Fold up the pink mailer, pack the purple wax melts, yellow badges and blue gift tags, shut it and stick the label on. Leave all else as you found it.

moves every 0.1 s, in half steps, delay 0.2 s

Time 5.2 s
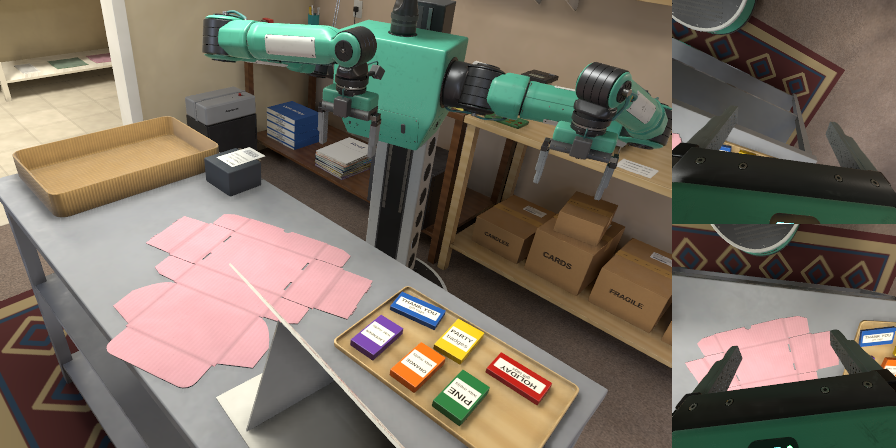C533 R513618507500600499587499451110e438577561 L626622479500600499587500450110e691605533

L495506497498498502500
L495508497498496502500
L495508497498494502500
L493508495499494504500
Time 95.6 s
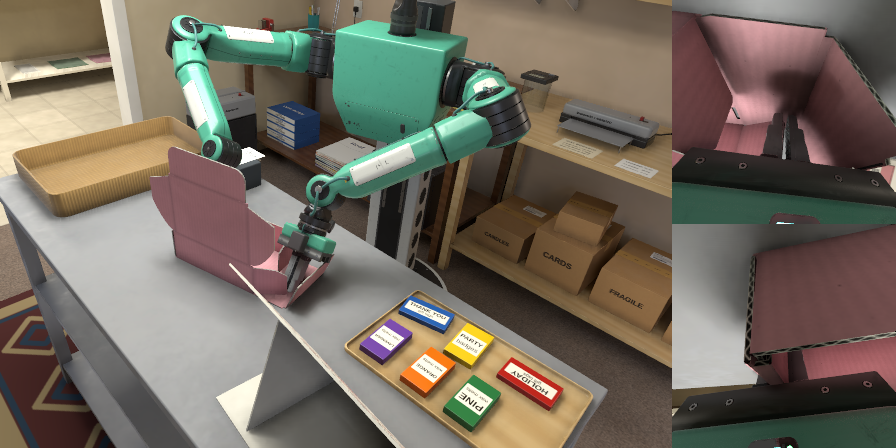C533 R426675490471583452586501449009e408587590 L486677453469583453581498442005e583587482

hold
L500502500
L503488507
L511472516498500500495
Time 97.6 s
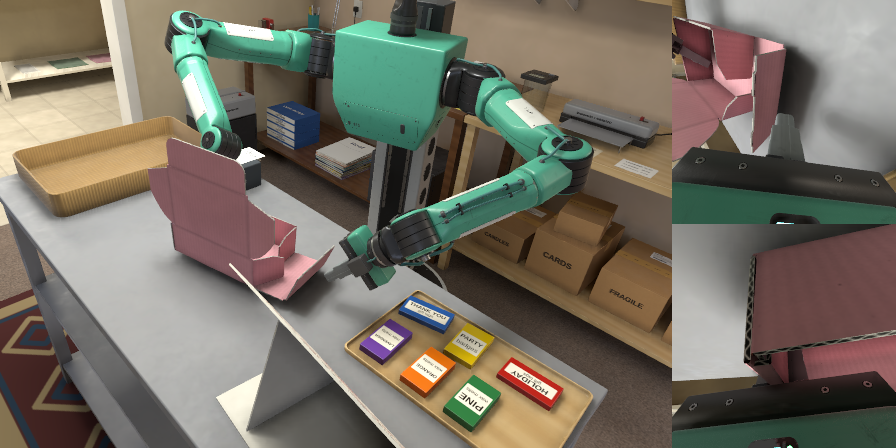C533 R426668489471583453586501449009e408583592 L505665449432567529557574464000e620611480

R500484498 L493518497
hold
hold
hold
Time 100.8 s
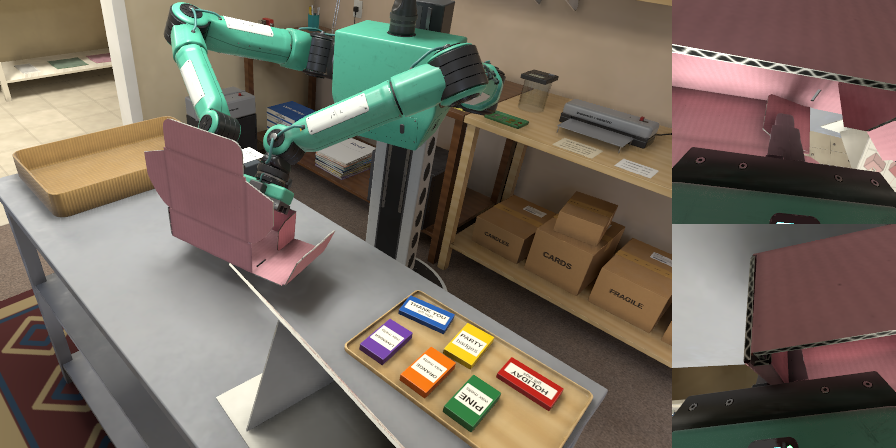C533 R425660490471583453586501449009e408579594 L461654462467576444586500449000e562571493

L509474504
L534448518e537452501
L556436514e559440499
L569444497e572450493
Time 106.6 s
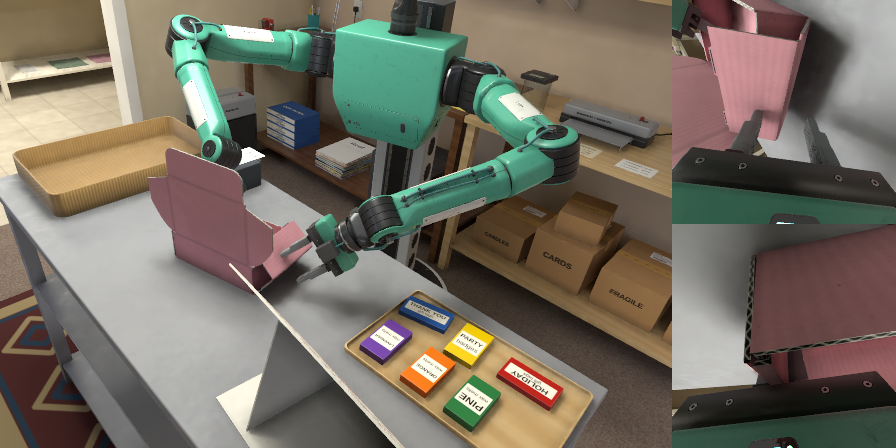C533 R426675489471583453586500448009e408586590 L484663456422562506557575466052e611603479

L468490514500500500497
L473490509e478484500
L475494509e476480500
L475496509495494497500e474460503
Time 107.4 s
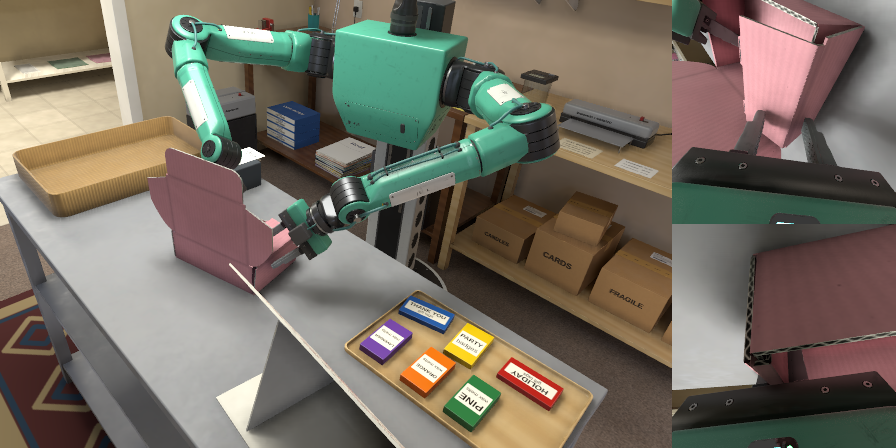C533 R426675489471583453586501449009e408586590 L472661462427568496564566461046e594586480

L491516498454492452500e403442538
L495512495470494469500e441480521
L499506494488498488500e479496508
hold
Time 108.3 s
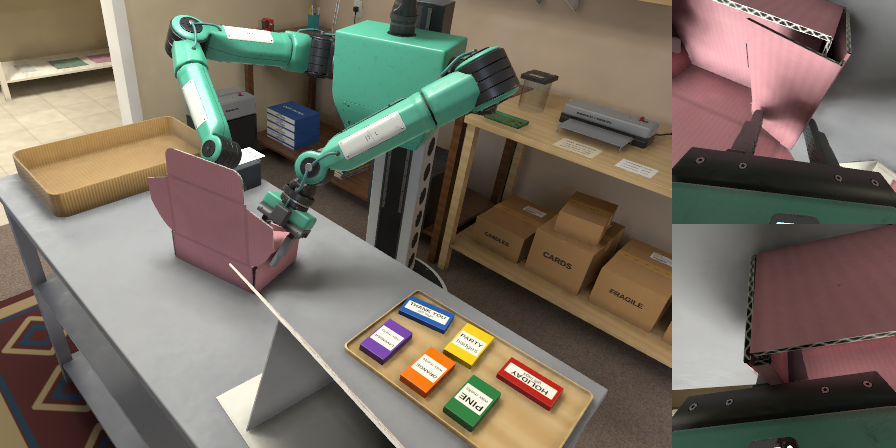C533 R426675490472583453586500449009e408586590 L470663463452582470582529450050e575571488

L497534507466498472500e454534504
L502536498478498480492e469538500
L507534493490500488500e487536494
L509528492497500494495e504532489
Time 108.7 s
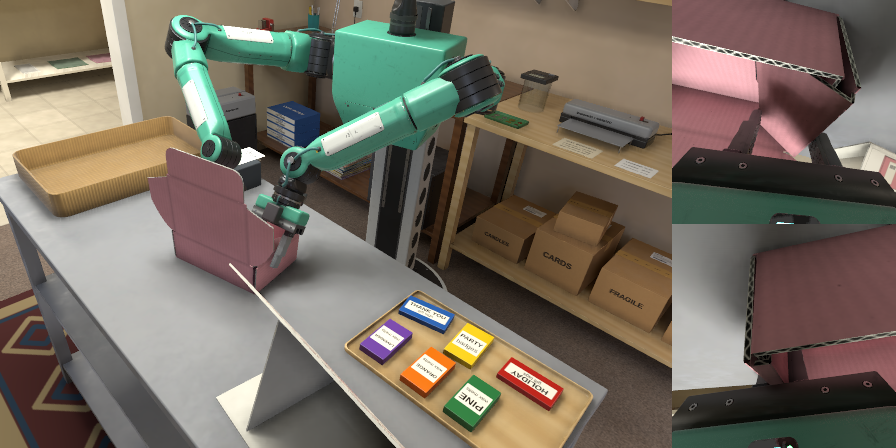C533 R426675490472583453586500449009e408586590 L470668464467582453585505448047e568575489

L509520492500500498496
L507514493500500500493
L507508493
L509506492500500500485
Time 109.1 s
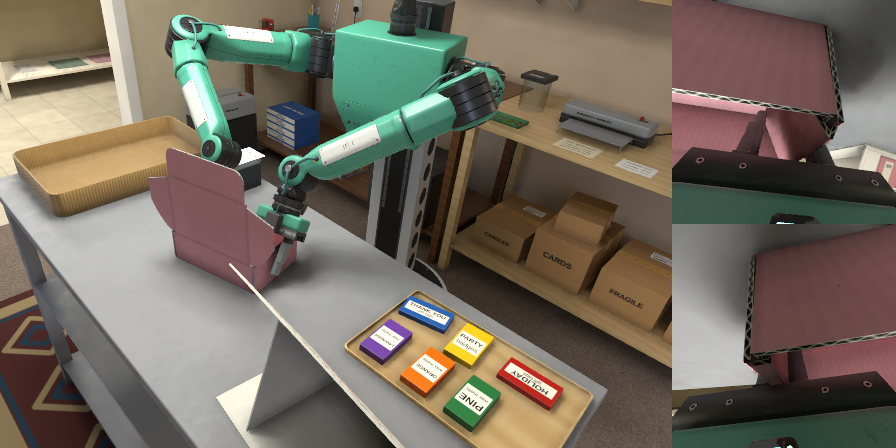C533 R426675490472583453586500449009e408586590 L472672463470581450586500448039e568581487

L511504492
L512502490500498500490e519508492
L512500490500498498490e517508493
L507500493500500498493
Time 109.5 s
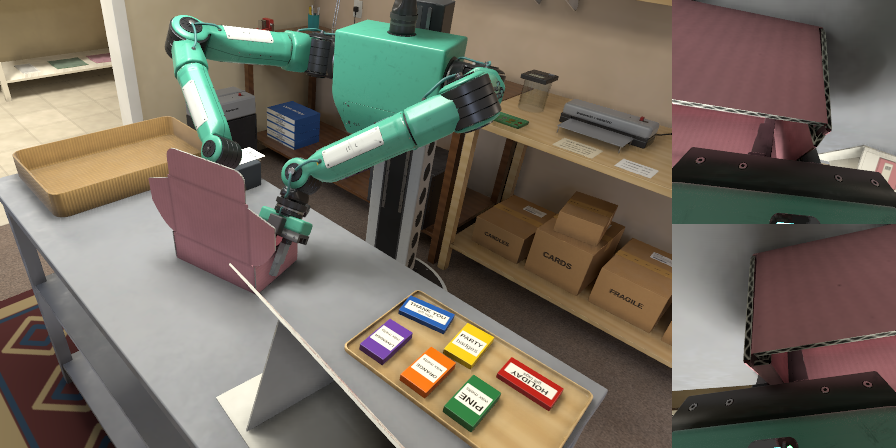C533 R426675489472583452586500450009e408586590 L473673462469581450586501448016e569582486

L503500493500500498493
L501502496500500498495
L501502496500500500495
hold
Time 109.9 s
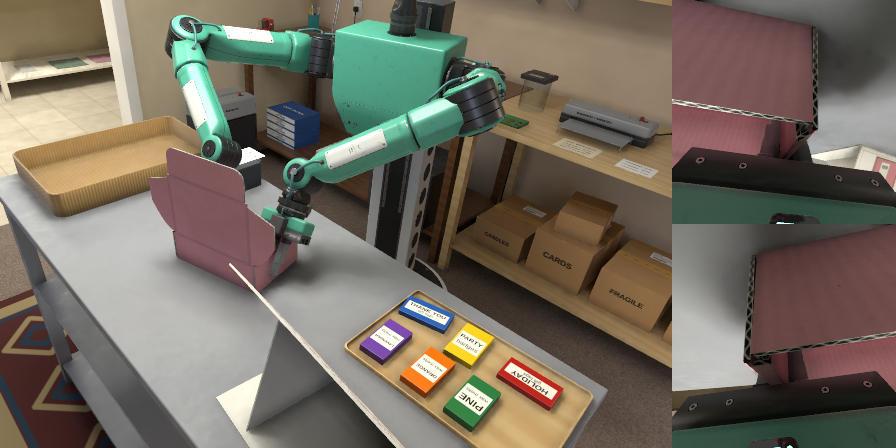C533 R426675489472583452586500449009e408586590 L474673462470581450586500448009e571583485

hold
L501502496500500500507
L501510494
L499520492
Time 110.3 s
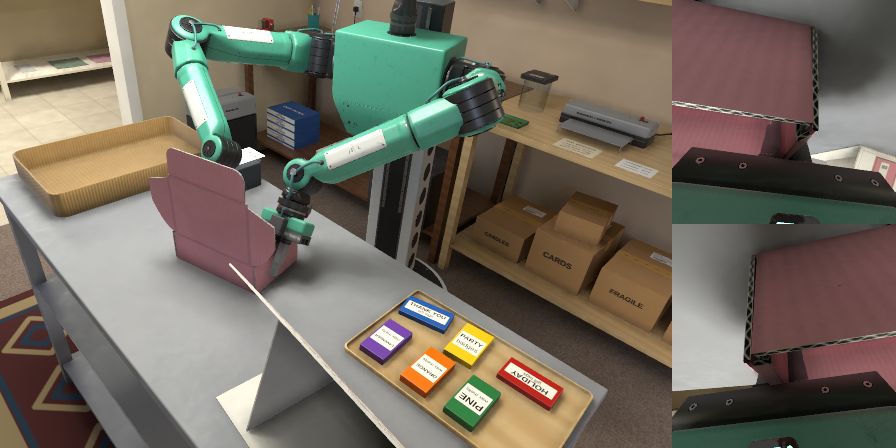C533 R426675489472583452586500449009e408586590 L474673462470581450586500448009e571583485

L499528492
L498534490
L500536490
hold
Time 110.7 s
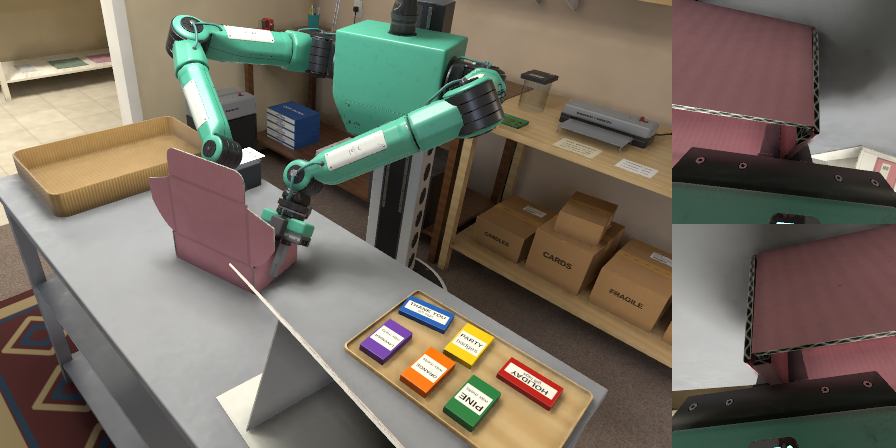C533 R426675490472584453586500449009e408586590 L474674461469581450586501448009e571584485

hold
hold
L496542491
L494548491
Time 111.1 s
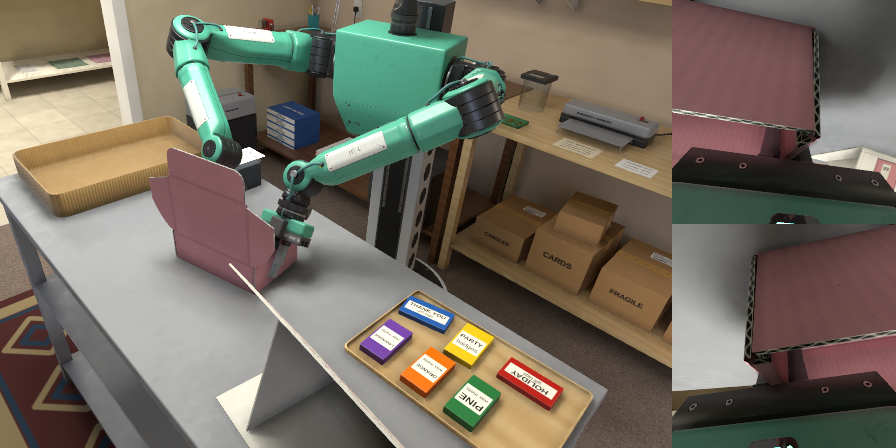C533 R426675490472584453586500449009e408586590 L474674461469581450586501448009e571585485

L494548491
L496542491500498500490
L497522493
L499504496498498500517e500490502
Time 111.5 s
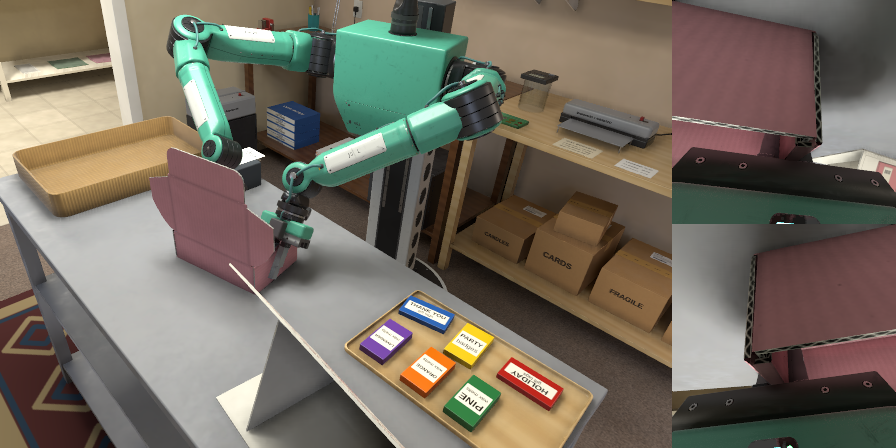C533 R426675490472584453586500449009e408587590 L474675461470582451585500448009e570586485

L499498496e500488502
R496506499498500502517 L497490496e502488502
R496502499 L498470498e507478503
R496496499 L500444500e515464503
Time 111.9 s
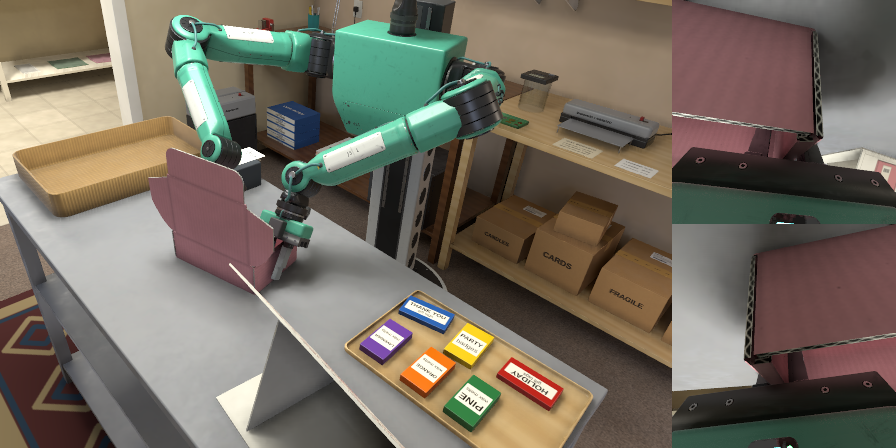C533 R426675490472584453586500449009e408586590 L474674461470582451586500449026e570585485

R498480498 L508412501e527446505
R500458498 L520392498e542434506
R500430498 L558414497506502497500e571440501
R498412498502504498500 L597450494511504492500e599458494
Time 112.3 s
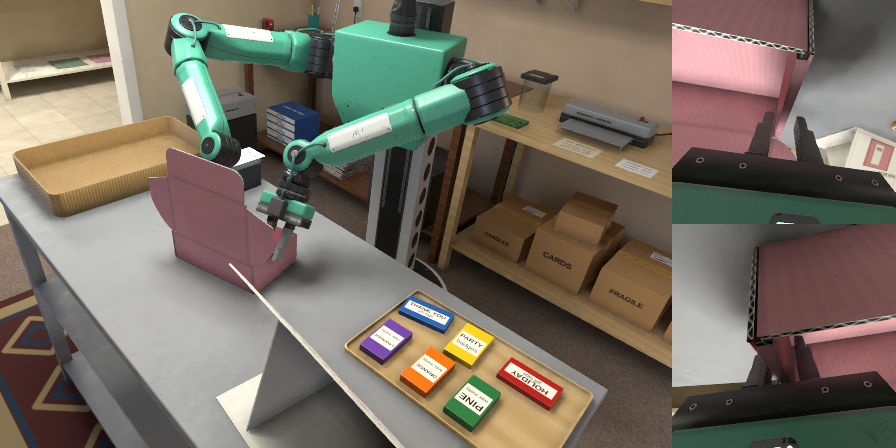C533 R425672490471583453586501449026e408585591 L475659461470581450586500449026e573577486

R498404502505522483500 L618484480518506487500e610480490
R501402506508544466504 L621508463525510481512e606502488
R498406511512560453500 L609522439529510480500e585522488
R497408515514568446507 L594524417529510478522
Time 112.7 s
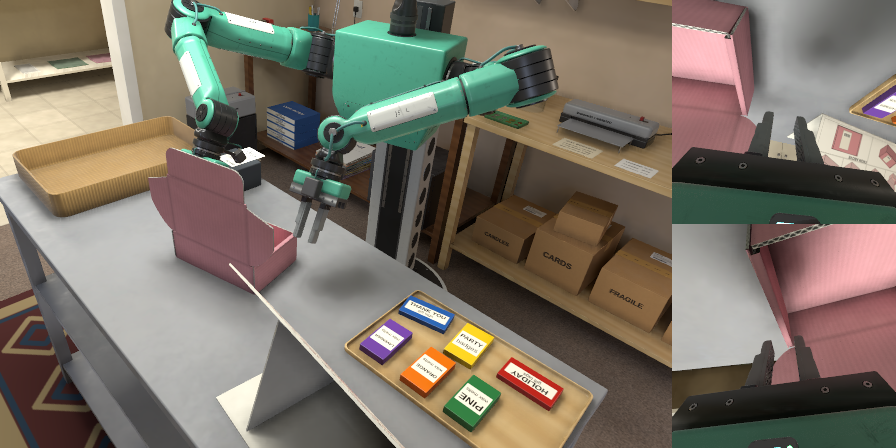C533 R425652491474587457579494439026e408576595 L496649459474588459584499445026e593568485

R495406517514570443500 L584524403527510479500
R493408518512570445505 L577524400527510479512
R478418510514572444500 L575524399527512479500e490540488
R459436497514570444506 L571522401525512481506e476538490
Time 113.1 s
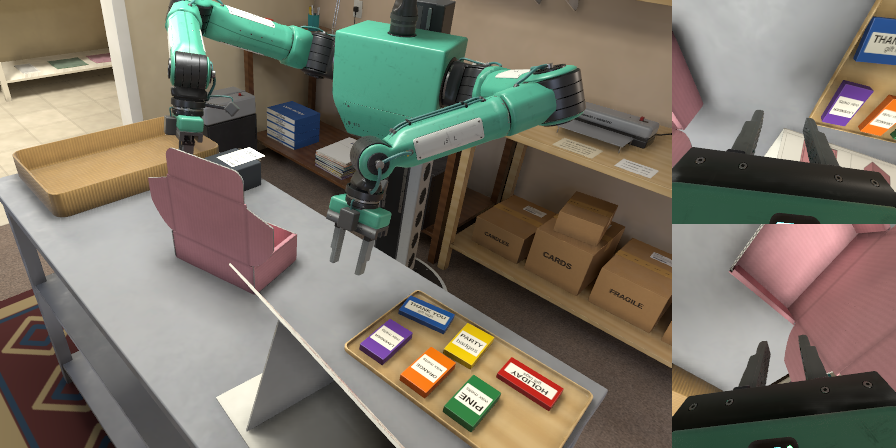C533 R425630494494597474533478408041e408571598 L516653441486597480579499439060e607575483

R441486478514570444500 L558518420519508484500e470534491
R432530462512568447503 L540516444514506487500e468528494
R440544462510556455500 L520508468507504493500
R458536473506540468500
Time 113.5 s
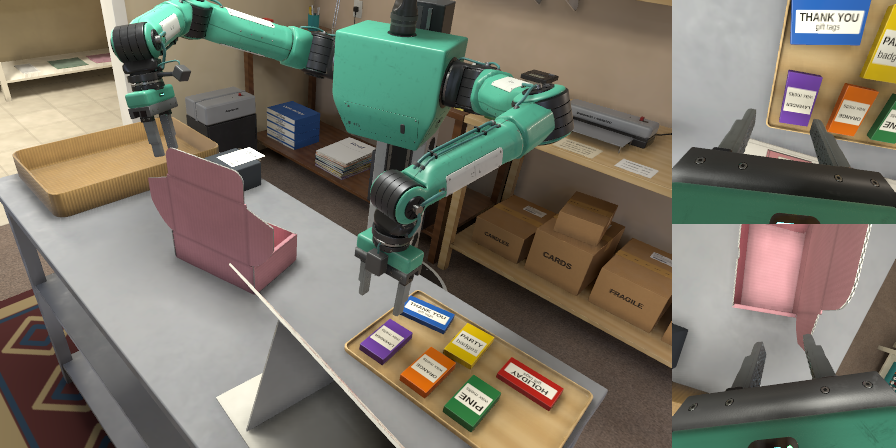C533 R413622491527594479466489406050e408575594 L532657421498600499574501433068e601585480

R479518486503522485500
L500502500
hold
hold
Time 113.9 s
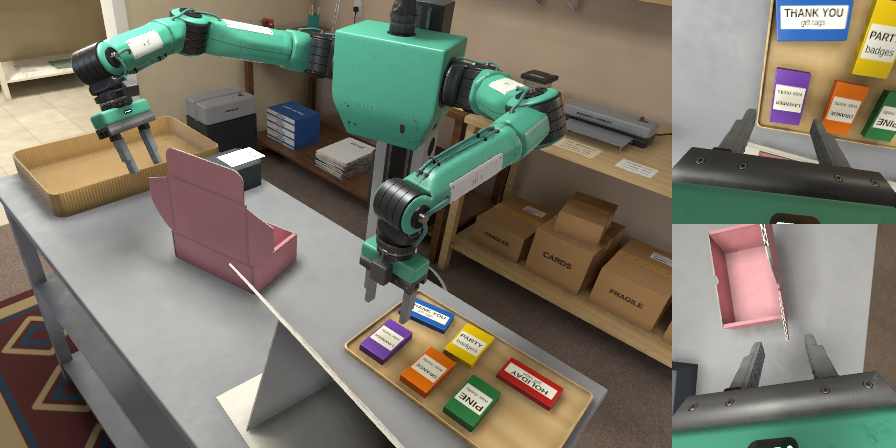C533 R407626488537590476448499415050e409581591 L532657420499600499574500432068e601585480

R500504498500500500500 L501530494500498500497
L504558489
R500504498 L504572489500496500500
L501566492e489526498
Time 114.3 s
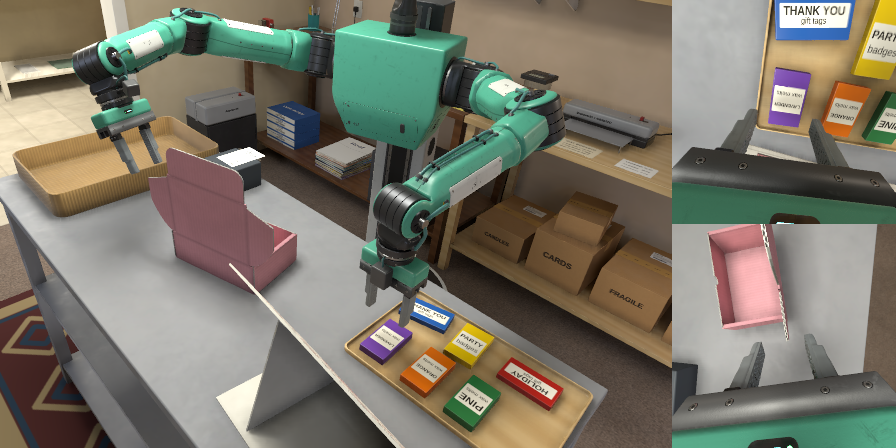C533 R408627488537590476448498415050e409581591 L533663419500600499574500433065e600589479

L499548496e492516499
L500530500
L500522500
L500522498
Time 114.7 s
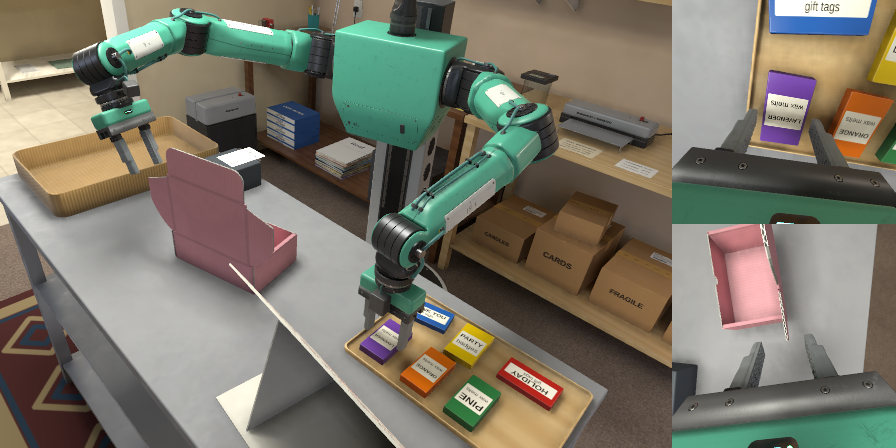C533 R407627488537590476448498415050e409581591 L533674418499600499575500434065e598594479

hold
L500506498
hold
L500502500500500500497
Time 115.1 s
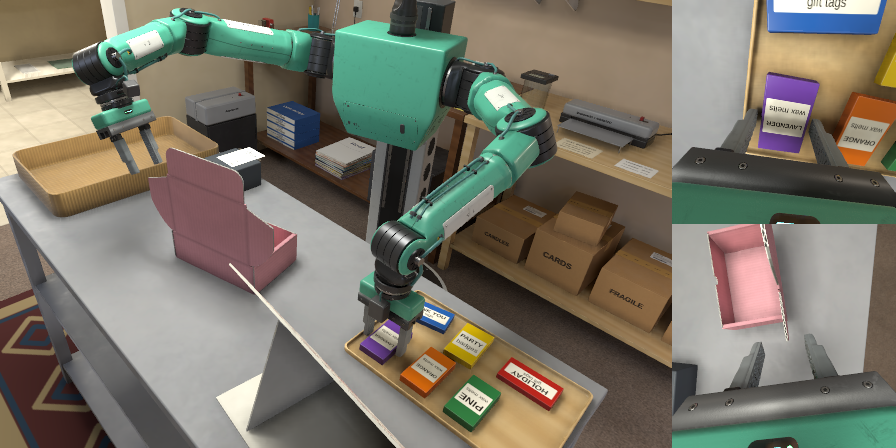C533 R407627488537590476448498415050e409581591 L533676418500600499575500434065e598595479

hold
L500502498500500500497
hold
L498502498500500500497
hold
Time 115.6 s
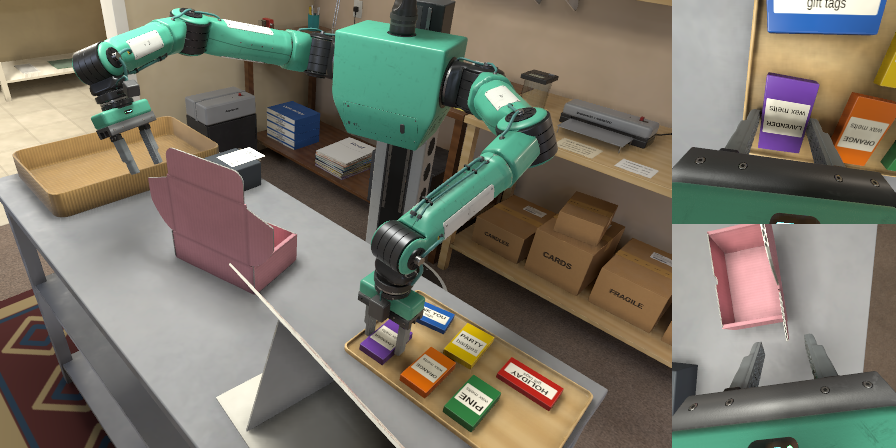C533 R408627488537590476448498415050e409581591 L533676418499600499575500434059e598595479

L500504500502500500497
hold
hold
L500504498500500500497
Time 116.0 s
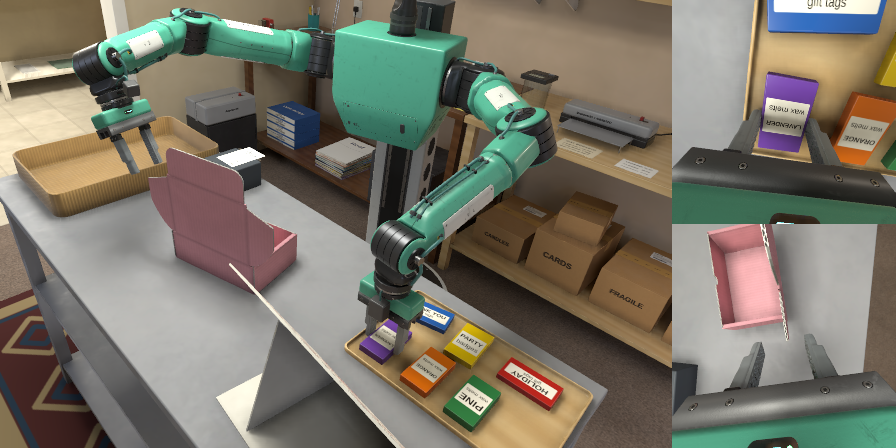C533 R408627488537590476448498415050e409581591 L533676418499600499575500434054e598595479

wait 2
L500478498
L498448500
L490418510500506500500
L478406526500514500500e508444509
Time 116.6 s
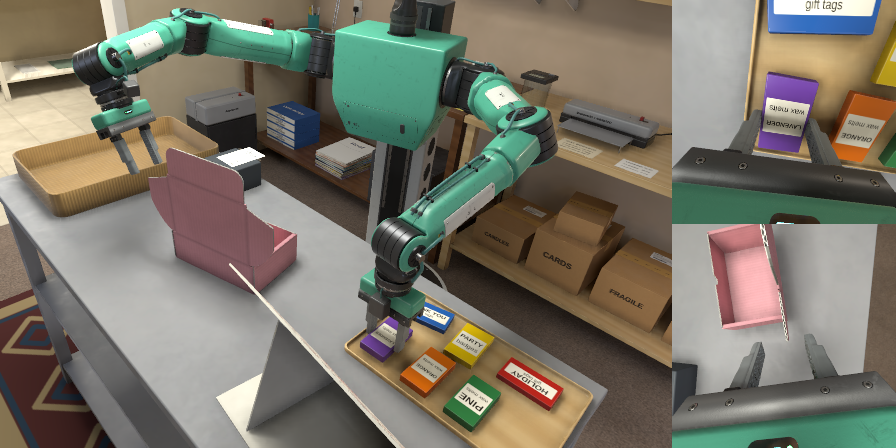C533 R408627488537590476448498415050e409581591 L533673418499600500575500434054e598594479

L459424554500532500500e501446508
L439454578500552500500e497464507
L429480588502560500500e485478505
L427492591502560500500e474484505
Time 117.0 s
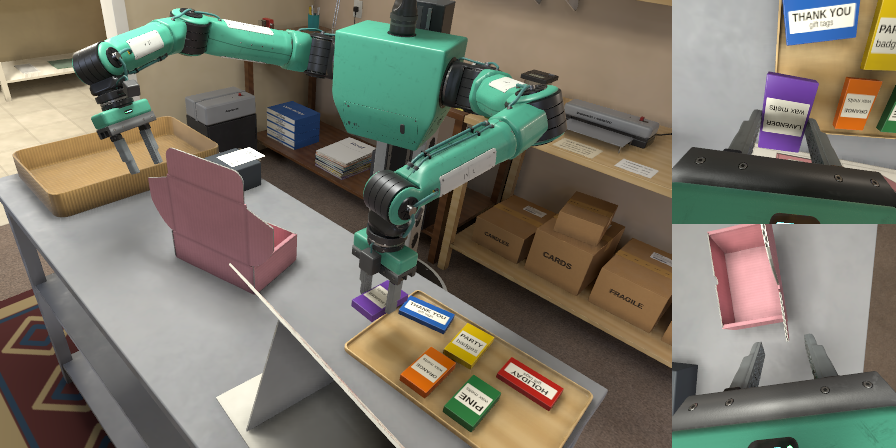C533 R408627488537590476448498415050e409581591 L527656427499600499562500422054e600584480

L424494595502560500500e466488504
L424494595500560500500e462490505
L421496590500560500500e452492507
L416496585502560500500e441496509
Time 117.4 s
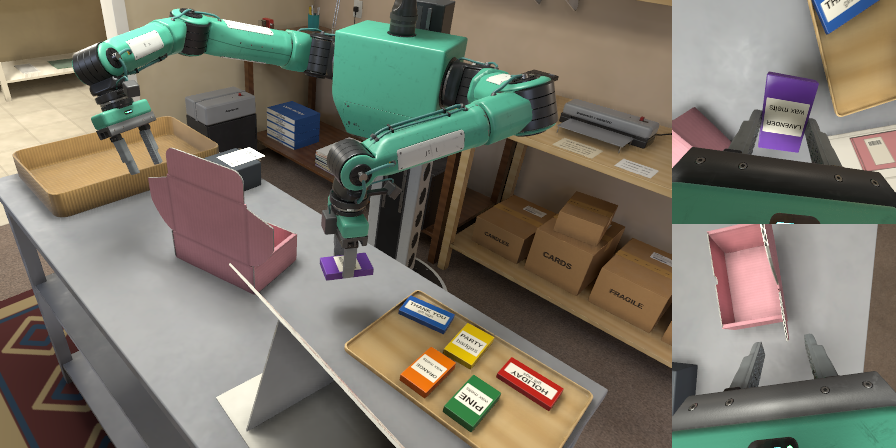C533 R407627488537590476448498415050e409581591 L510652447499600500521500402054e595580481

L408496576502560500500e427502512
L403498571500560500500e417508515
L400498561500556500500e408512521
L393498557500548500500e400514529
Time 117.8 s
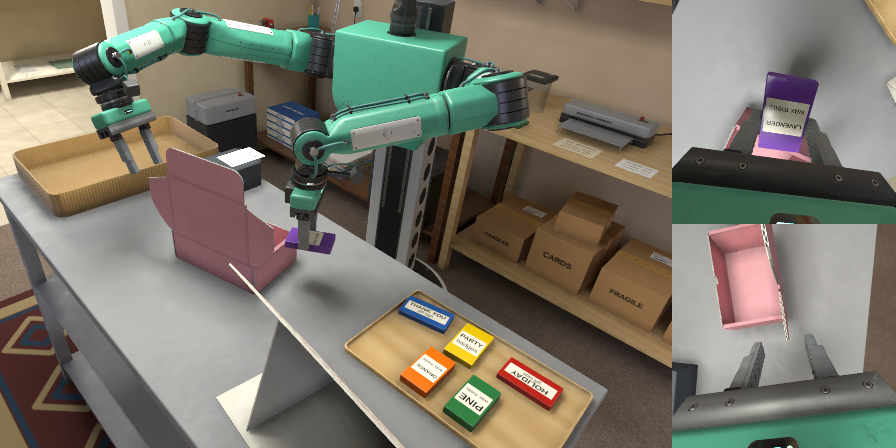C533 R407627488537590476448498415050e409581591 L491651465499600500475500403054e582579483

L390502553500528500500e397516537
L394512552500510500500e398520543
L410538543e410530541
L429570534e427548534
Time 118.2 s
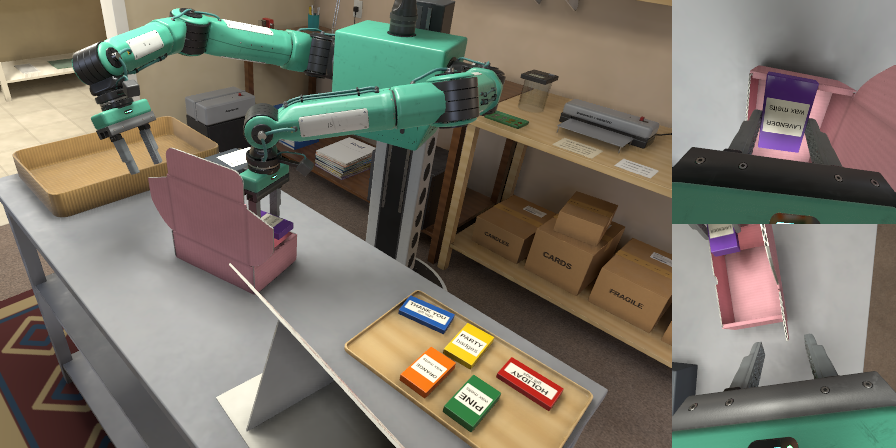C533 R407627488537590476448498415050e409581591 L468651478500600500449500414054e561582490

L460598516500500502500e455558519
L486610503e479560506
L501580496
L504540497
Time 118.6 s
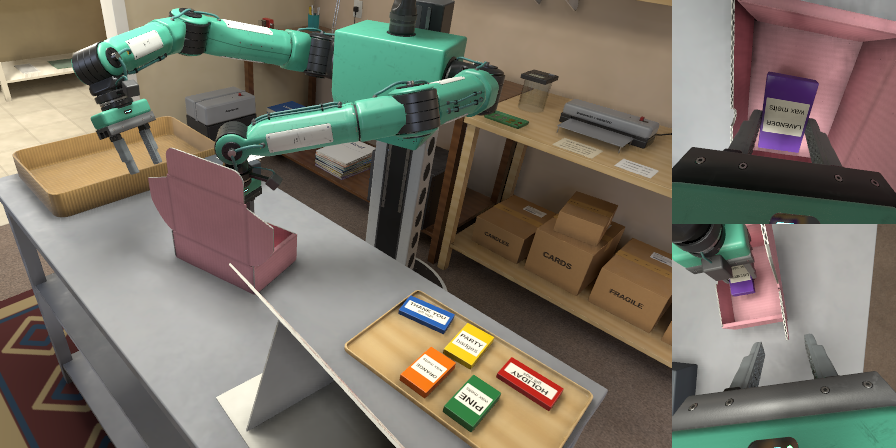C533 R407627488537590476448498415050e409581591 L455667484500600501448500414054e545591497

L502520498
L502518498500500500513
L502514498
hold
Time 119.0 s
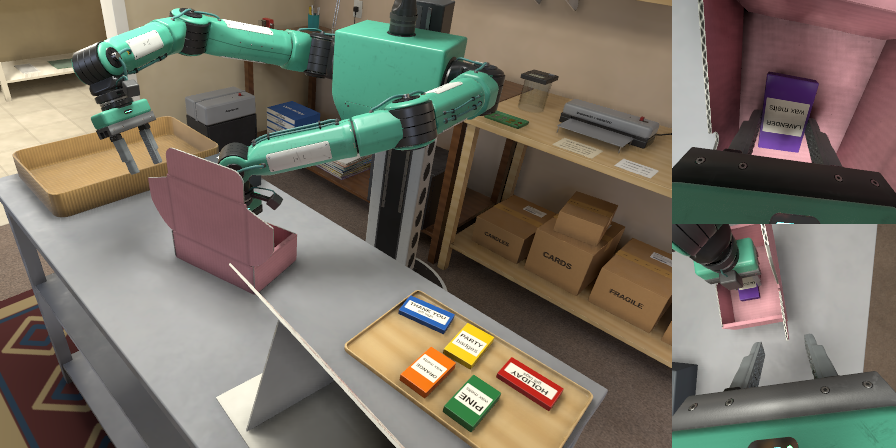C533 R407627488537590476448498415050e409581591 L455676484500600500448500414064e544599497

hold
L500496498
L500474498
L502446498
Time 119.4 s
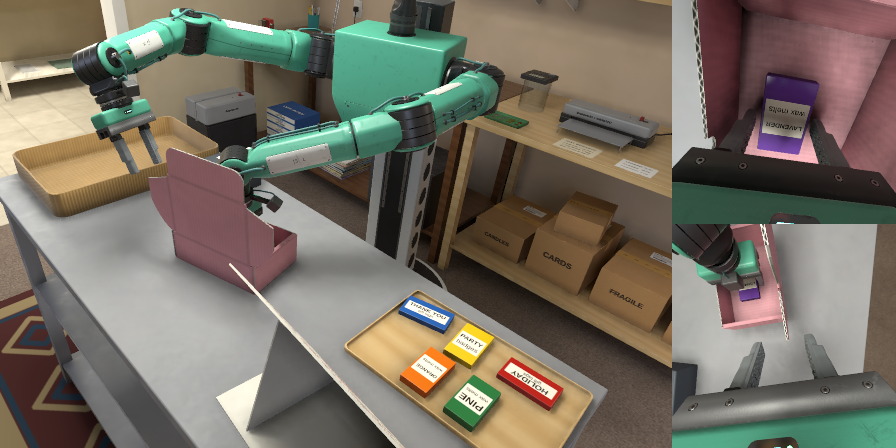C533 R407627488537590476448498415050e409581591 L455677484500600500448500414067e544599497

L505412495e514446497
L517390491e521432494
L548400475e553436478
L581428456500498500500e582448462
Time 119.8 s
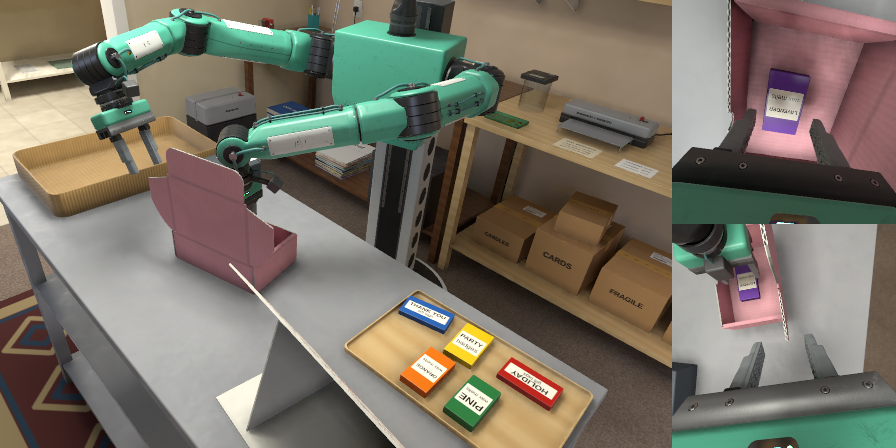C533 R407627488537590476448498415050e409581591 L456662484499600500448500414067e545592497

L604466444502494500500e600464457
L613490440502490500500e608478458
L615506440502476500500e607492462
L617508438500460500500e608490470
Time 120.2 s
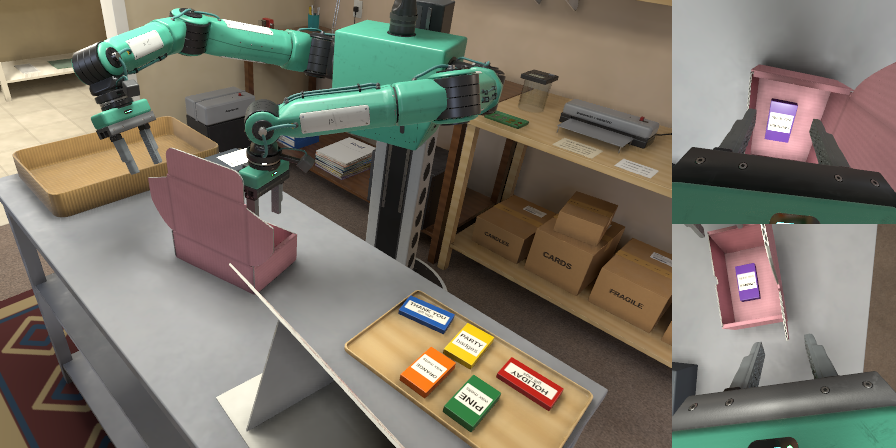C533 R407627488537590476448498415050e409581591 L477649473499600500452500412067e568580487

R500502498 L617510438500452500500e604488479
L614510436500450500500
L612512436502452498500
L610514435502452498500e586502494
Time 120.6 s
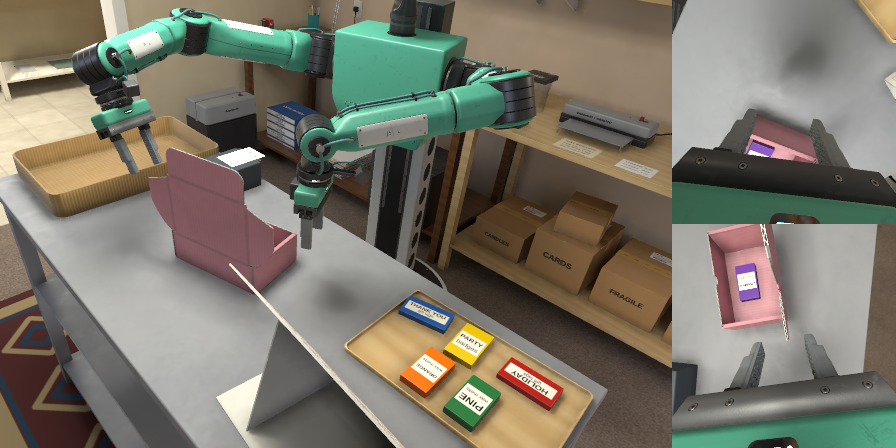C533 R407627488537590476448498415050e409581591 L503650460499600500484500401067e591578482

L610516433500452500500e585502498
L610516433500452500500e584504503
L610516433500452500500e580508505
L610516433500452500500e574510506
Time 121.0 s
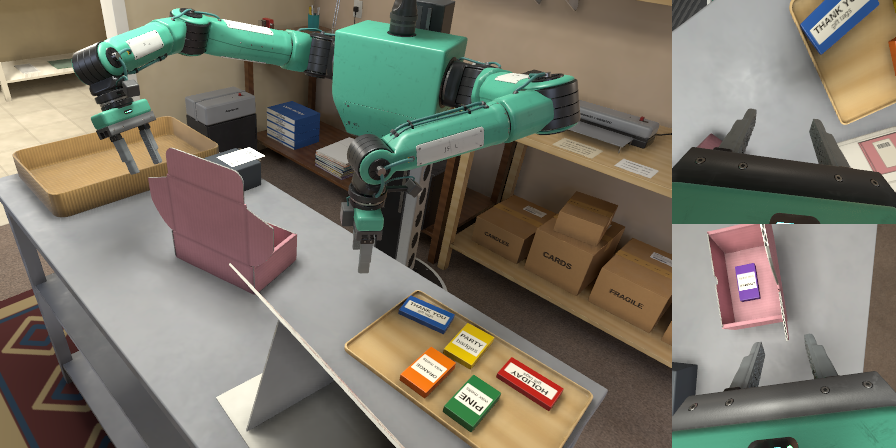C533 R407627488537590476448498415050e409581591 L524653448499600500515500401067e606579481

L612518432500452498500e569512510
L610516433500452498500e561512511
L608516433500452500500e555512510
L606514436500454500500e549514509
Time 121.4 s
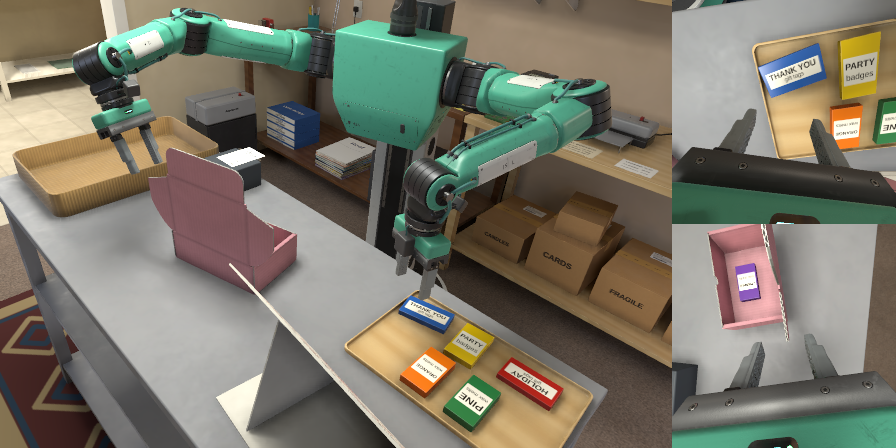C533 R408627488537590476448498415050e409581591 L548656434499600500550500413067e622581483

L588514447500462498500e534510508
L560512462500474498500
L529506478500486500500
hold
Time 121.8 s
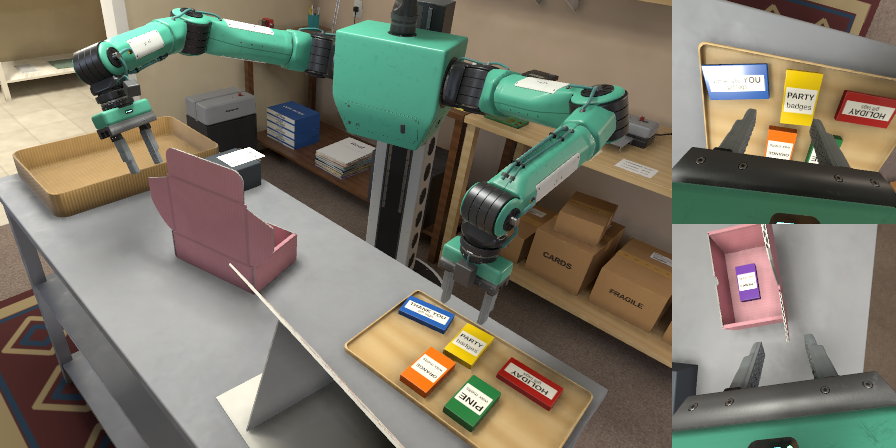C533 R408627488537590476448498415050e409581591 L571659421499600500575500434067e634584485

hold
hold
hold
L503528495
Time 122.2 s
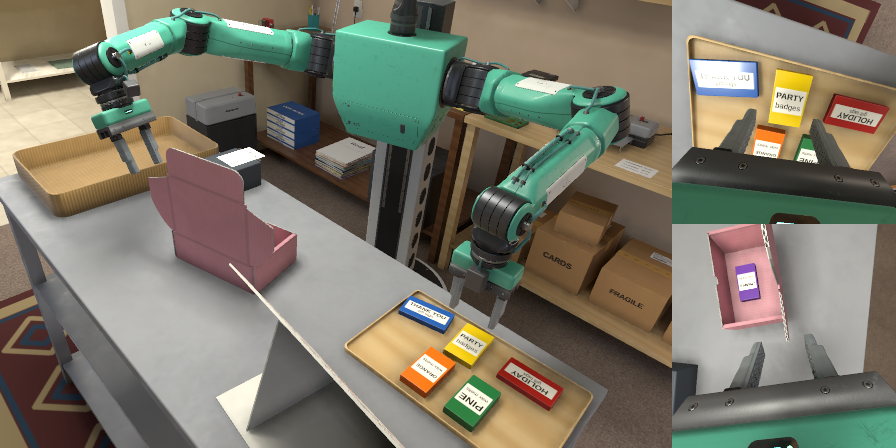C533 R408627488537590476448498415050e409581591 L572659420499600500577501436067e634584485

L509556492
L509570494
L503564495
L500548498e493516495
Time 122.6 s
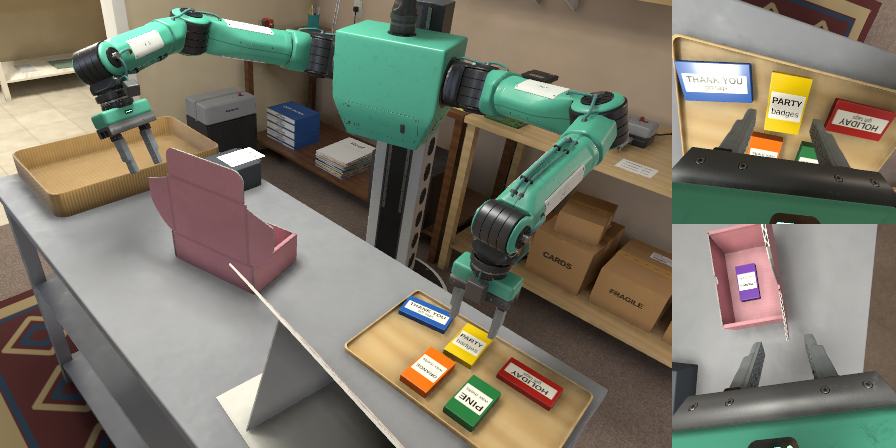C533 R408627488537590476448498415050e409581591 L573666419499600500577501436067e634587485

L498530498e493506497
L498522498e496504499
L500522500
hold
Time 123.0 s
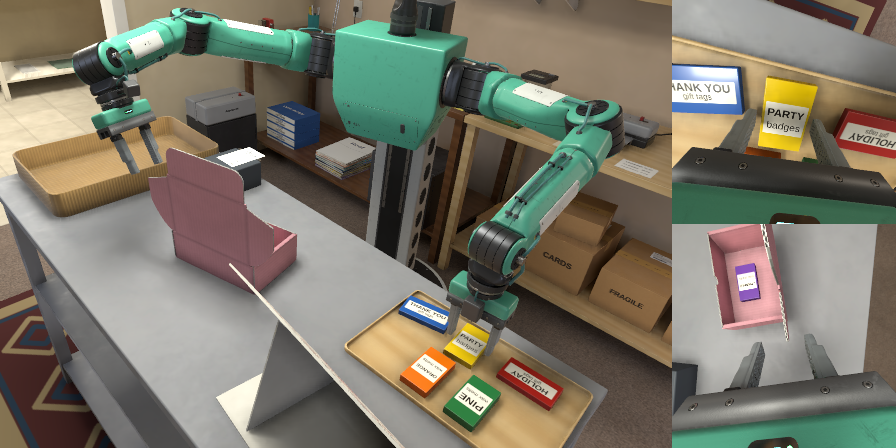C533 R408627488537590476448498415050e409581591 L574676419499600500577500436067e633591484

hold
L498502498500500500497
hold
hold
hold
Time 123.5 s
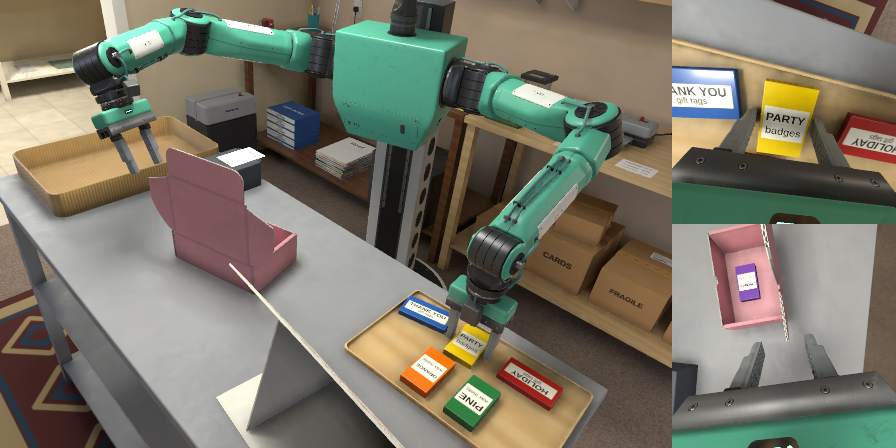C533 R408627488537590476448498415050e409581591 L574677419499600500577500436067e632592484

hold
L498502498500500500497
hold
L498502498500500500497
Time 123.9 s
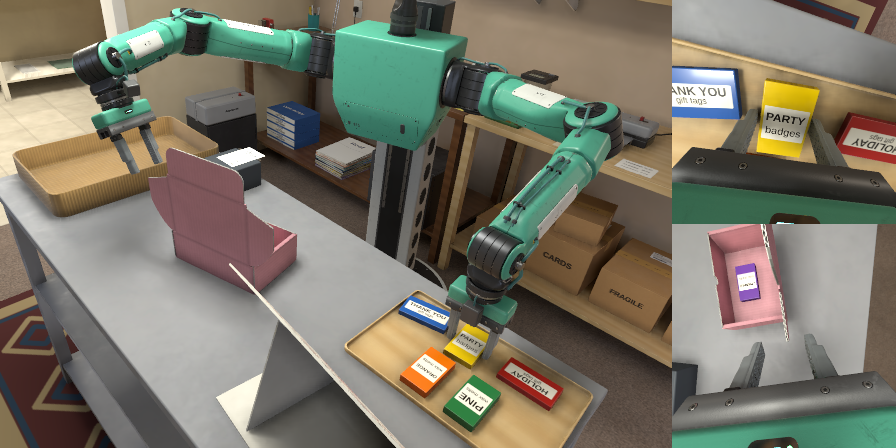C533 R408627488537590476448498415050e409581591 L574677419499600500577500436061e632592484

hold
L500502500500500500497
hold
L500502498
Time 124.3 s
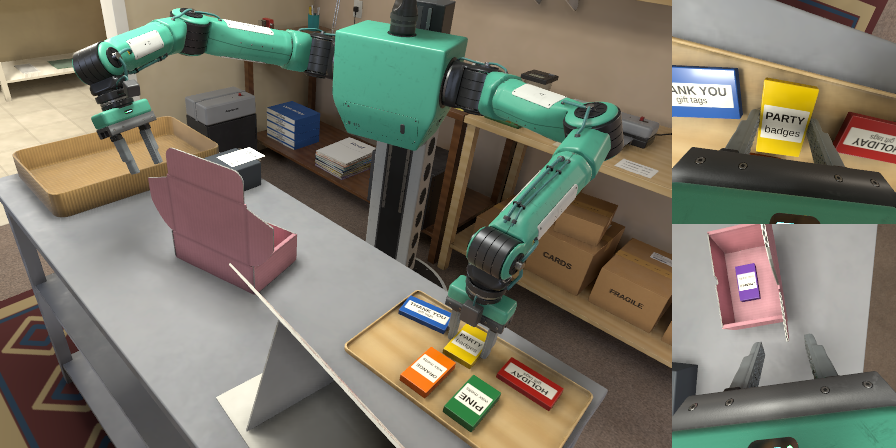C533 R408627488537590476448498415050e409581591 L573677419499600500577500436057e632592484

hold
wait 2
L498476498
L496446501
L485418507
